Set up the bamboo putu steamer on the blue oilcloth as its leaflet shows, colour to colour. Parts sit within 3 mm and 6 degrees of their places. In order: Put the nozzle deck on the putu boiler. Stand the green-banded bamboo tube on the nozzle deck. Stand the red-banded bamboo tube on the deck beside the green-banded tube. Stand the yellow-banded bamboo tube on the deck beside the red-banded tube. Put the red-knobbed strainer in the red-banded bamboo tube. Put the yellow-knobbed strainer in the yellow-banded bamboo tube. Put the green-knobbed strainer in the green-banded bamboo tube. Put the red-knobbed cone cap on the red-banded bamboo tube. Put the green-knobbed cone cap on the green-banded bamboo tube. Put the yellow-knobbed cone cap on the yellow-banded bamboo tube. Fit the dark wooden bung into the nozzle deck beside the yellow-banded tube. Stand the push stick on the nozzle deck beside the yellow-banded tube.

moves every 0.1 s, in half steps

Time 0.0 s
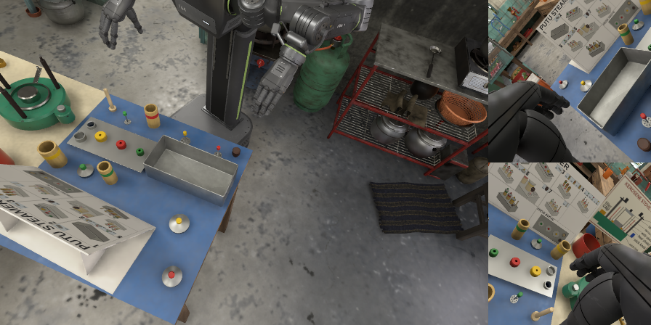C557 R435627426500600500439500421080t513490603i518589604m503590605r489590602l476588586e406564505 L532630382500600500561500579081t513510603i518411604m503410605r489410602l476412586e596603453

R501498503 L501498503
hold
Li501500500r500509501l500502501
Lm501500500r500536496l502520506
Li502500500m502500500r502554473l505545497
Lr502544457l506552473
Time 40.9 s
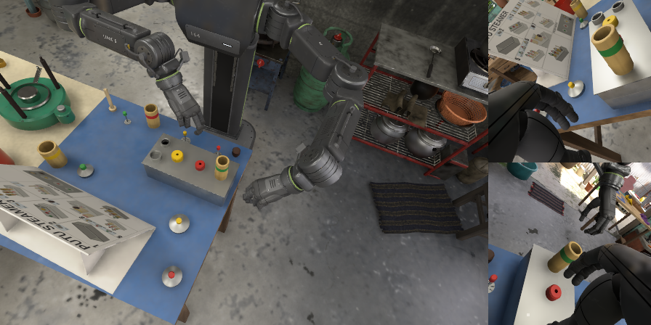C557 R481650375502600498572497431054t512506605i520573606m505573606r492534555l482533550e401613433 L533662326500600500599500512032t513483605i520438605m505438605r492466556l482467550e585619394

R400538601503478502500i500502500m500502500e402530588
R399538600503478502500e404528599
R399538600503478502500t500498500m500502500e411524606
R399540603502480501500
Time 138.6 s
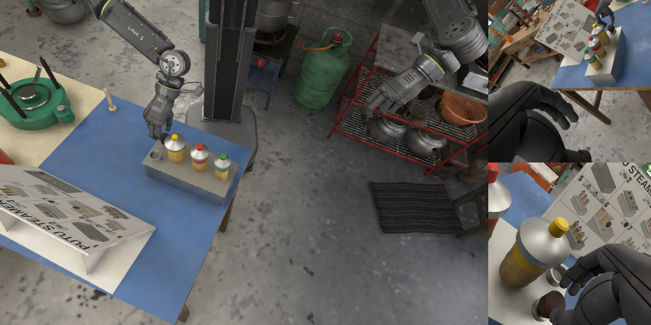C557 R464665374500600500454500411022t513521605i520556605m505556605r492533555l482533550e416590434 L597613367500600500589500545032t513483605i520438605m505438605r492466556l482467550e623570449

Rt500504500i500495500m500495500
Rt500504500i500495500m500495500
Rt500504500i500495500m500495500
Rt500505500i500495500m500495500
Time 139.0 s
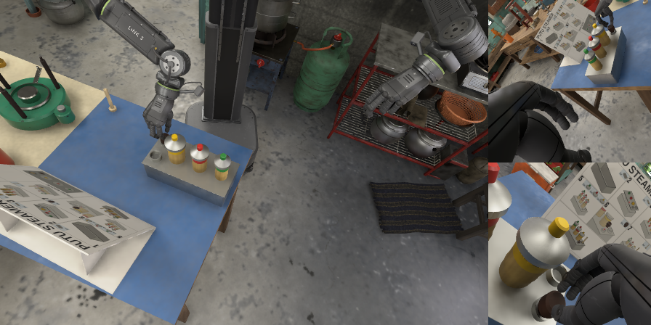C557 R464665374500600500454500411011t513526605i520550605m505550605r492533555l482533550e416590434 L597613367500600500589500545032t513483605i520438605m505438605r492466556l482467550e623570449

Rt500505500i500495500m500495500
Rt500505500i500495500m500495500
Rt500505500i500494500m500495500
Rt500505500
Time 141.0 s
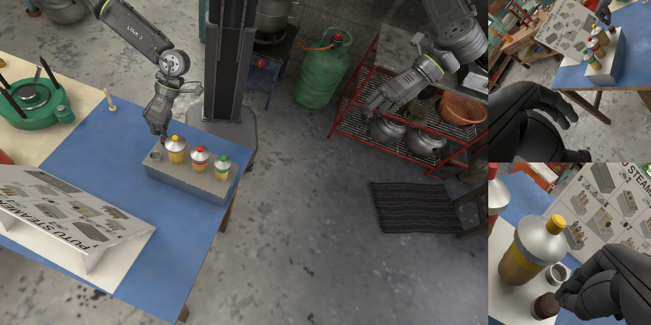C557 R464664374500600500454500411000t511539603i519541605m503540604r492535548l482535543e416590435 L597613367501600500589499545032t513483605i520438605m505438605r492466556l482467550e623570449

Rr500501499
hold
hold
Rt503511495i499494497m501495497r499501499
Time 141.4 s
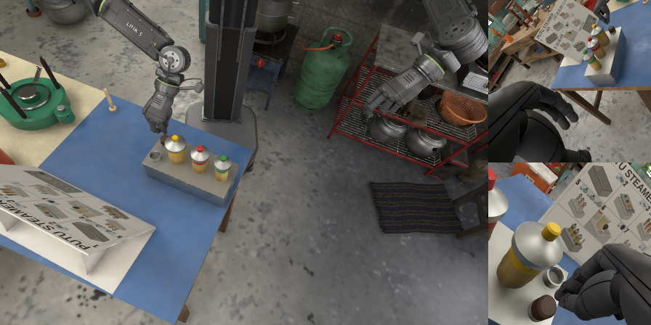C557 R464662374500600500454500411000t511539603i519541605m503540604r492536547l482535543e416589434 L597613367500600500589500545032t513483605i520438605m505438605r492466556l482467550e623570449

R498498503t501501499i501499499m502500500r499501498l500501499
Rt501500499i501499499m501500500r499500500l500500501
Rt500501499i501499500r500499502l501499502
R492498509500498500500t500501499i500499500m499500500r500500501
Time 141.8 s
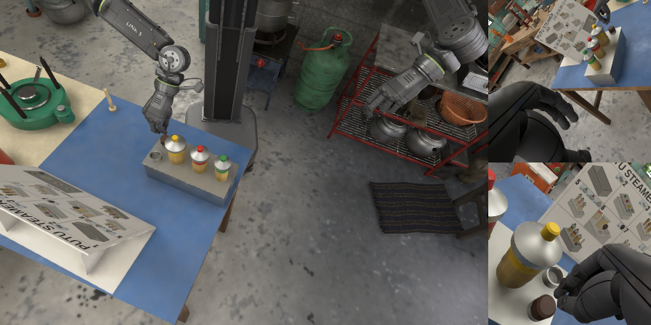C557 R464662375500600500454500411000t512536603i521542605m504541605r491536547l482535543e415589434 L597613367500600500589500545032t513483605i520438605m505438605r492466556l482467550e623570449

R478498521500494500500t500499500i500502500m500503500r501498503
R455496540500486500500t499494501i500506501m500507501r500499504l501499504
R432494560498478499500t500493501i501511502m501508501r500499507l500499503
R410494576498470499500t500493501i502509501m501507501
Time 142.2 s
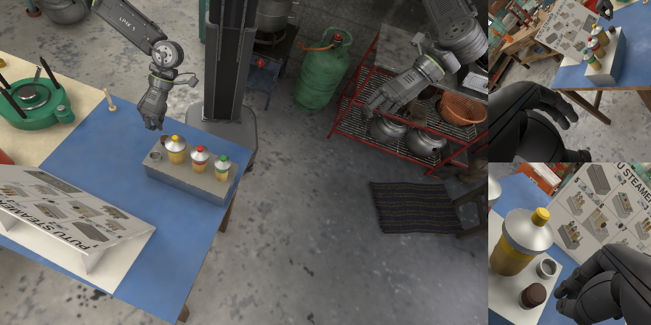C557 R459662379500600500459500409001t512532604i520544606m504547605r492534552l482534547e409588439 L597613367500600500589500545032t513483605i520438605m505438605r492466556l482467550e623570449

R397494589500466500500t500495500i500508499m501505500l500500501
R389494596501462498500t500497500l500500501
R387492599501462498500t501497500i499507499m500503499l500500501
R388492602501460498500i500504500l500500501
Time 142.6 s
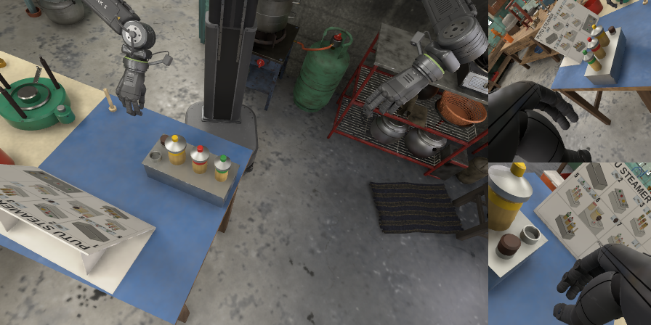C557 R442661393500600500477500403012t512527604i520552605m505552605r492534555l482534548e393583458 L597613367500600500589500545032t513483605i520438605m505438605r492466556l482467550e623570449

R388492602500460500500t501496500i500505500m500504500l500500501
R389494600500458500500t500495500i500504499m500505500l500500501
R390498599500456500500t500494500i500505499m500506500
R394502592500456500500i500504500m500504500
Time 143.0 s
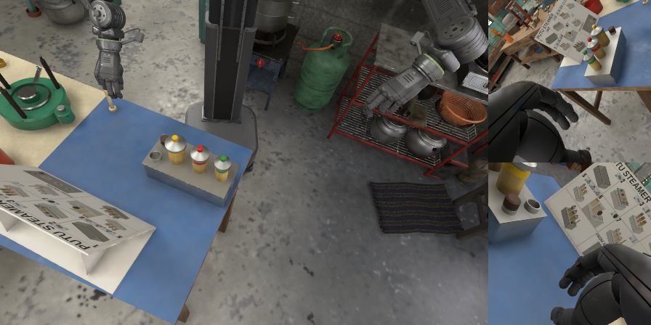C557 R425660408500600500500500400023t513522604i520557605m505557605r492534555l482534549e384578483 L597613367500600500589500545032t513483605i520438605m505438605r492466556l482467550e623570449

R405506585500462500500t500496500i500504500m500503500
R420512569500470500500l501500501e497480581
R441518549500478500500i500501500e500488549
R461518531
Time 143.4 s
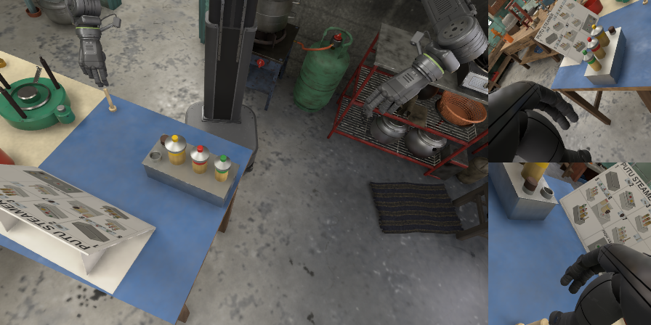C557 R411662420500600500518500402029t512518604i520561605m505560605r492534555l482534550e383574498 L597613367501600500589499545032t513483605i520438605m505438605r492466556l482467550e622570449

R480514518l500499501
hold
R499502504499498502500
R501500503
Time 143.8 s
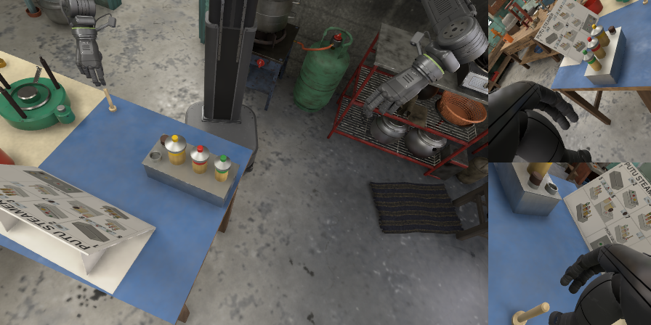C557 R409664422500600500521500402030t512518604i520560605m505560605r492534555l482533551e383574500 L597613367501600500589499545032t513483605i520438605m505438605r492466556l482467550e622570449

hold
hold
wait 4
R503500502
hold
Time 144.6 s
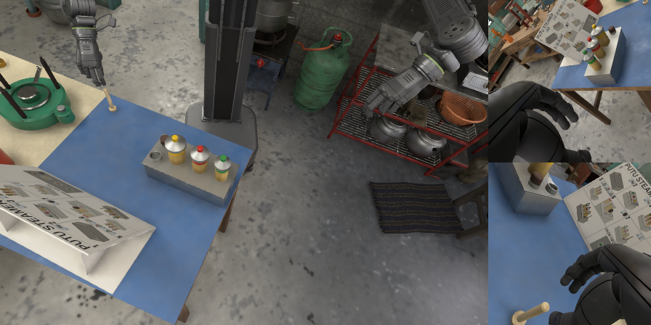C557 R409664422500600500521500402030t512518604i520560605m505560605r492534555l482533551e383574500 L597613367501600500589499545032t513483605i520438605m505438605r492466556l482467550e622570449

hold
hold
hold
R500514500
R500530500t500502500i500498500m500498500
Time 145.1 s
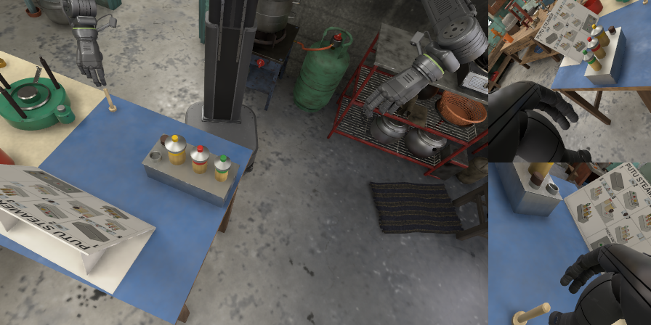C557 R409664422500600500521500402030t512518604i520560605m505560605r492534555l482533551e383574499 L597613367501600500589499545032t513483605i520438605m505438605r492466556l482467550e622570449

R500548500i500499500m500499500l500500499
R500556500t501507499i500497499m500497499r500500498l501500498
R500554500t500503500i500496500m500496500r500499500l501500500
R499548502t500503500
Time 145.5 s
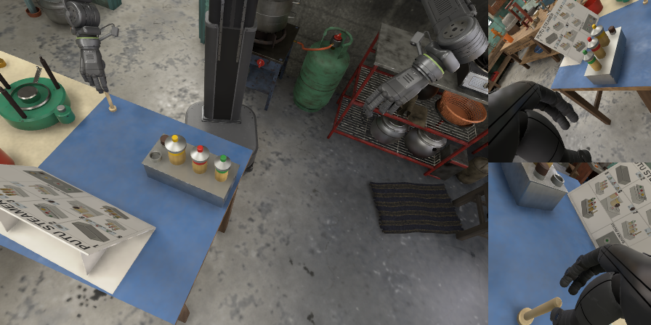C557 R409672422500600500521500402022t513523604i520557605m505557604r492534554l482533549e383577494 L597613367501600500589499545032t513483605i520438605m505438605r492466556l482467550e622570449

R501530503t500502501i500497501m500497501r500500501l500500501
R501516503t500501500i500501500m500500501
Rt500506499i500498499m500497499r500500499l500501499
Rt500503500i500496500m500496500r500500501l500501500
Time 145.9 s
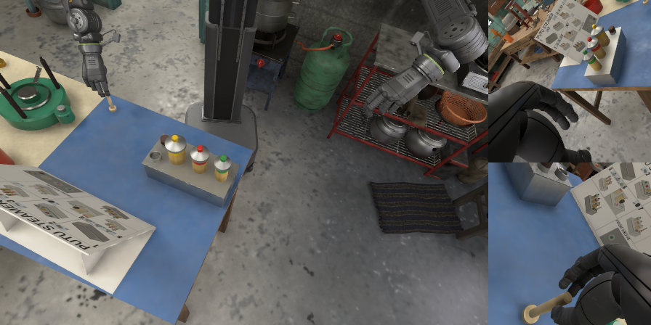C557 R409676422500600500521500402018t513525604i520556605m505555605r492534555l482533550e383578491 L597613367501600500589499545032t513483605i520438605m505438605r492466556l482467550e623570449

Rt500503500i500496500m500495500r500500501
Rt500502501i500497501m500496501r500500501
Rt500503500i500496500m500495500l500499500
Rt500503500i500495500m500495500
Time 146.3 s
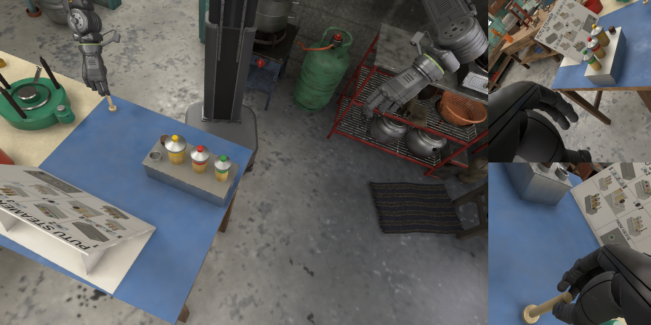C557 R409676422500600500521500402009t513528604i520551606m505549606r492534556l482533550e383578491 L597613367501600500589499545032t513483605i520438605m505438605r492466556l482467550e622570449

Rt499505500i500494500m500494500
Rt499500500i500495500m500500499
Rt500502499i499499499m500498498
Rt501507497i499498498m500496497r500500498l500500499
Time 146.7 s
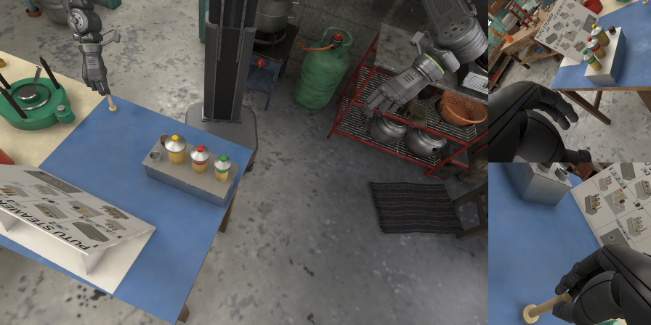C557 R409676422500600500521500402006t513528605i520547606m505547605r492534556l482532550e383578491 L597613367501600500589499545032t513483605i520438605m505438605r492466556l482467550e622570449

Rt501510497l501500498
R502496501t501507498m500497499r500500497
R504480498l501500498
R511464491i499497499m500496499r500500498l500500498
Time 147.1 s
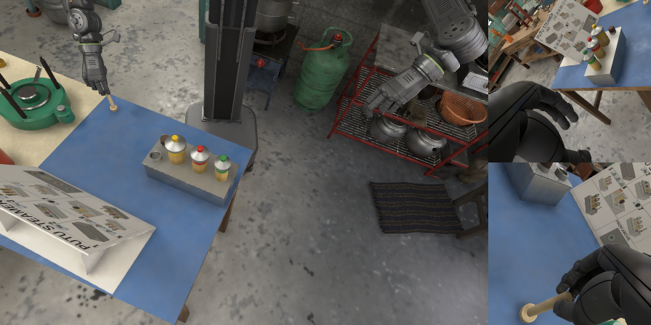C557 R409676421500600500521500402005t513530604i520548605m506547605r492534553l482533548e383578491 L597613367501600500589499545032t513483605i520438605m505438605r492466556l482467550e622570449

R529448469r500500498l500500498
R549440444
R570440420
R585444403t500506498r500501498l500501499
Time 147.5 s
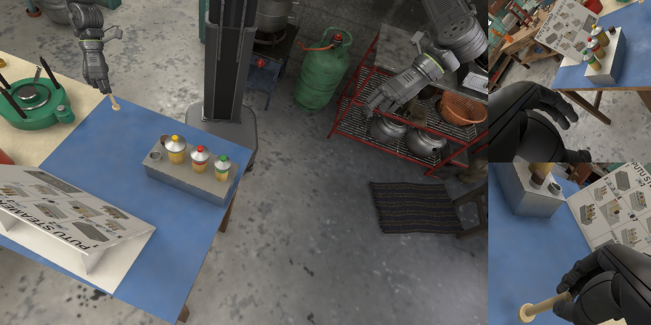C557 R415667414500600500521500402005t514529604i520548605m506547606r492533551l482533546e383577489 L597613367501600500589499545032t513483605i520438605m505438605r492466556l482467550e622570449

R591446393
R594448390
R593450391e533504386
R595450391e542496380
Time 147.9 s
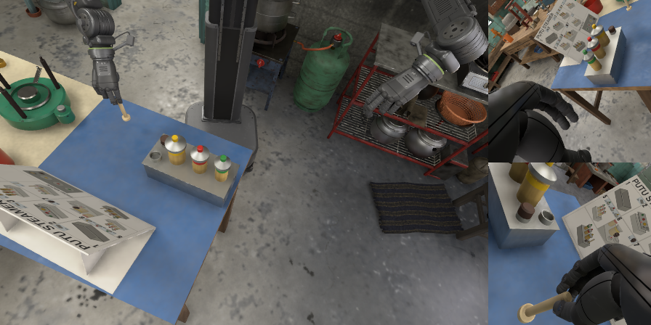C557 R429660397500600500521500402005t514529604i520548605m506546606r492534550l482534545e386579474 L597613367501600500589499545032t513483605i520438605m505438605r492466556l482467550e623570449

R595450391e549498383
R594450390e557492383
R594450390t499507498m499496498r500501499l500501499e567494386
R593450391t500508498i500496499e574492390
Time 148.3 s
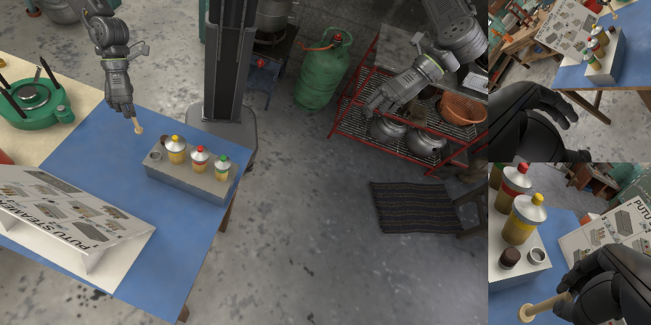C557 R443653379500600500521500402005t513529604i520548605m506546606r492535550l482534545e394578456 L597613367501600500589499545032t513483605i520438605m505438605r492466556l482467550e623570449

R589456396t500509498m499495498r500501498l500501499e578492398
R582468406i499496499l500501499e578494408
R565488428
R544506450t500508497l500500499
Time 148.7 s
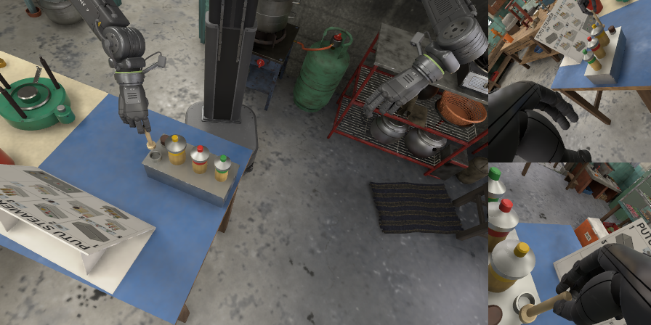C557 R456647364500600500521501402004t513530605i520548605m505546606r492536548l482535544e405577441 L597613367501600500589499545032t513483605i520438605m505438605r492466556l482467550e623570449

R523512474
R510510490
Rt500507498m500496498
Rt499505499i500497499m500497499
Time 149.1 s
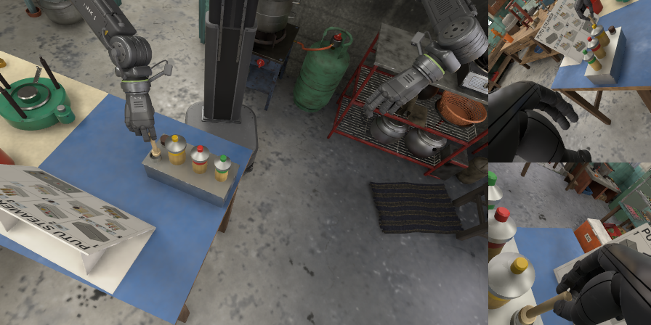C557 R459649360500600500521500402004t513530604i520548605m505546605r492535548l481535543e409578438 L597613367501600500589500545032t513483605i520438605m505438605r492466556l482467550e623570449

Rl501500501
Rt499506498r500500501
Ri499497499
R498504506494500501500
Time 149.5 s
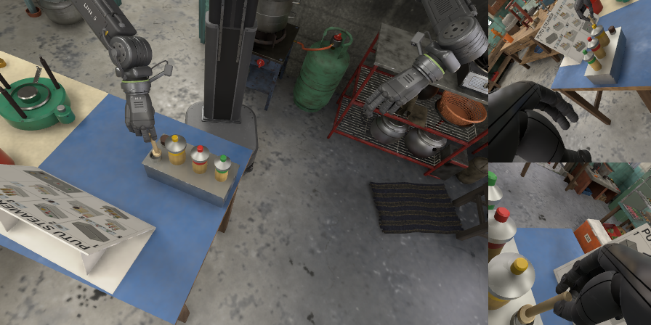C557 R459649360500600500521500402004t513530604i520548605m505546606r492535548l482535544e409578438 L597613367500600500589500545032t513483605i520438605m505438605r492466556l482467550e623570449

R496510509491500503500
R495520511
R496528509493500503500
R498530506
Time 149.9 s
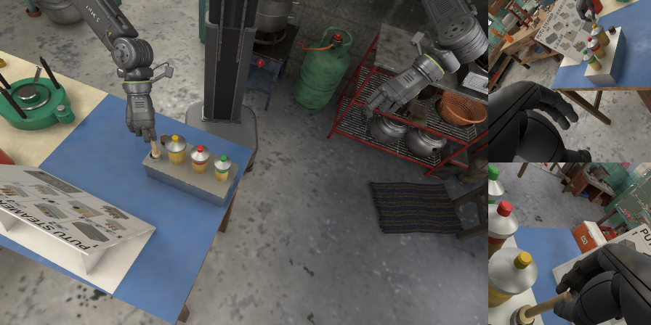C557 R459652361498600496521496402004t513530604i520548605m505546606r492535549l482535544e408580439 L597613367501600500589500545032t513483605i520438605m505438605r492466556l482467550e623570449

R498528503t500505498m500497498
R499520502t500502500i500499500m500499500
R499512502t500499500i500501500m500501500
Rt500499500i500502500m500502500
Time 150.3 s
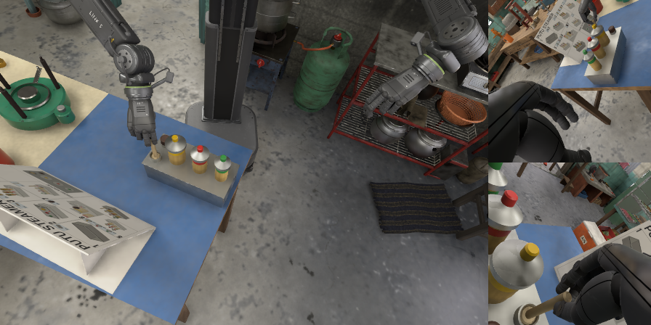C557 R458655361498600495521496402006t513529605i520548606m505547606r492535549l482535544e408582439 L597613367501600500589499545032t513483605i520438605m505438605r492466556l482467550e623570449

Rt500498500i500502500m500502500
Rt500498500i500503500m500503500
Rt500495500i500506500m500507500r500500501l500500501
Rt500496500i500505500
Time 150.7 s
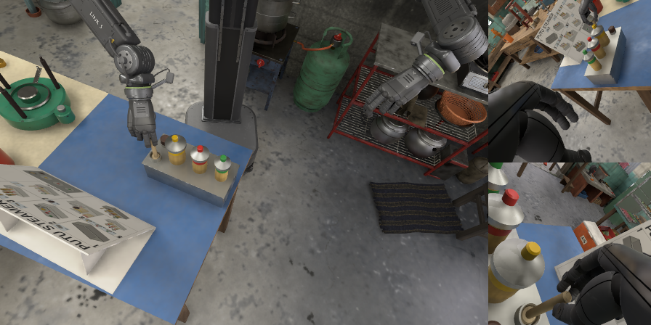C557 R458656361498600495521496402012t513526604i520552605m505551606r492535549l482535544e409582439 L597613367501600500589500545032t513483605i520438605m505438605r492466556l482467550e623570449

Rr500500502l501498503
Rr500498503
Rr500498503l500499502
R498498503m500500499r500499503l500500501
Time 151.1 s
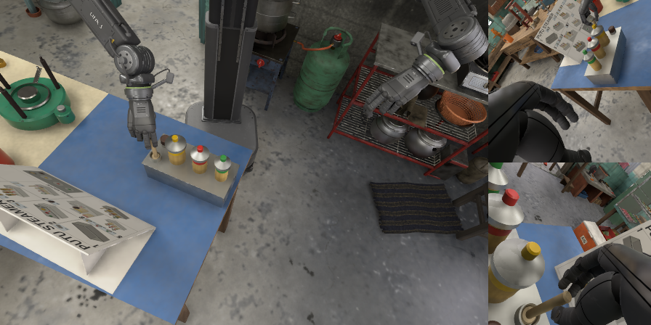C557 R459656361498600495521496402019t513523604i520555605m505555606r492534552l482533547e409582439 L597613367501600500589500545032t513483605i520438605m505438605r492466556l482467550e623570449

Rl500500501
Rr500500502l500500501
Rl500500501
Rr500500502l500500501
Rl500500501
Rl500500501
Rl500500501
R499490504
R499476504
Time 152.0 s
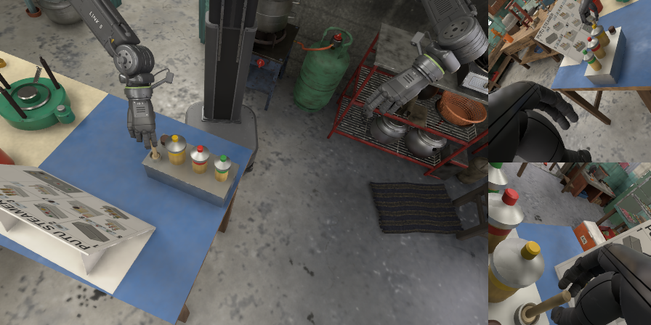C557 R458655361498600495521496402019t513523604i520555605m505555605r492534556l482533550e408582439 L597613367501600500589500545032t513483605i520438605m505438605r492466556l482467550e623570449

R499454504t500497500i500504500m500504500
R499430509503500499500
R497408518504500498500t500495500i500505500m500505500e480450515
R498394530507500497500t500493500i500507500m500507500
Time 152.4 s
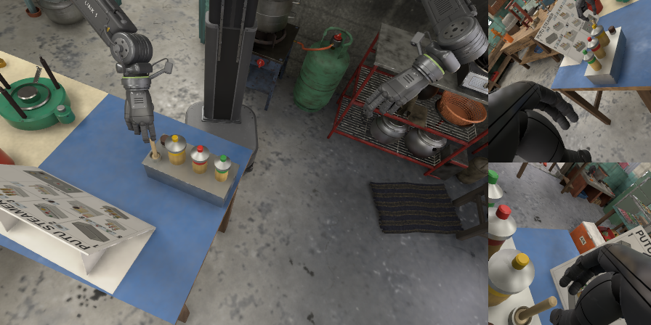C557 R458647362498600496521496402026t512520604i520559605m505559605r492534556l482533550e406578440 L597613367500600500589499545032t513483605i520438605m505438605r492466556l482467550e623570449

R499392540t500495500i500504500m500504500
R497400547507500497500t500492500i500508500m500508500
R496416544t500497500i500503500m500503500
R497436537t500493500i500506500m500507500
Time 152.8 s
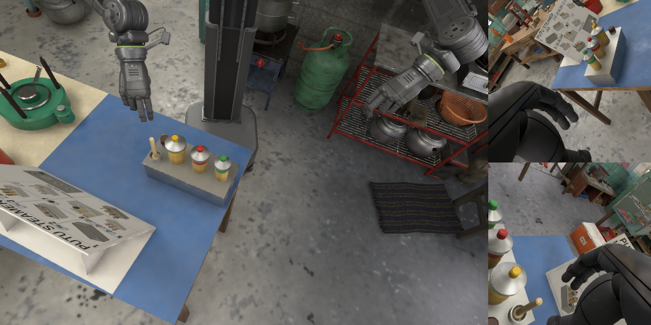C557 R458631368500600498521499402041t512513605i520567606m505566605r492534556l482533550e401571445 L597613367500600500589500545032t513483605i520438605m505438605r492466556l482467550e623570449

R499458526
R499476516503500499500
hold
hold
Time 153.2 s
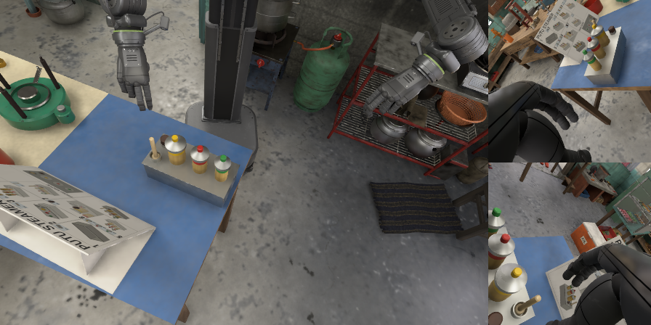C557 R458626371500600500521500402049t512508605i520570606m505571605r492534556l482533550e400569447 L597613367500600500589499545032t513483605i520438605m505438605r492466556l482467550e623570449

hold
R501498503
hold
hold
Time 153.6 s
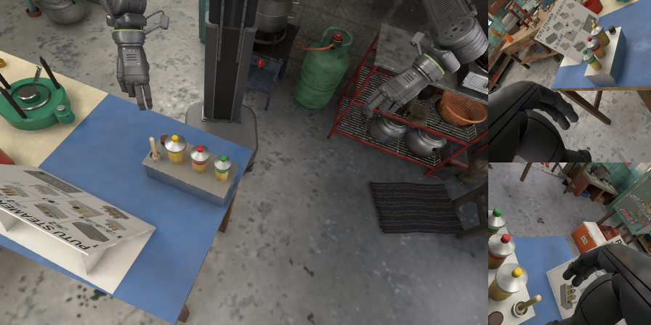C557 R458625371500600500521500402049t512508605i520570606m505571605r492534556l482533550e400569447 L597613367501600500589499545032t513483605i520438605m505438605r492466556l482467550e623570449

hold
hold
hold
hold
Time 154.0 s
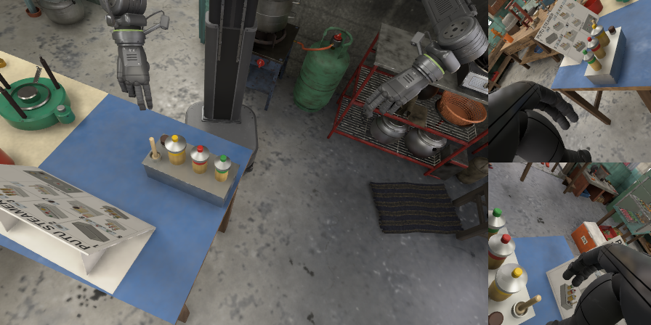C557 R458625371500600500521500402049t512508605i520570606m505571605r492534556l482533550e400569447 L597613367501600500589499545032t513483605i520438605m505438605r492466556l482467550e623570449

done
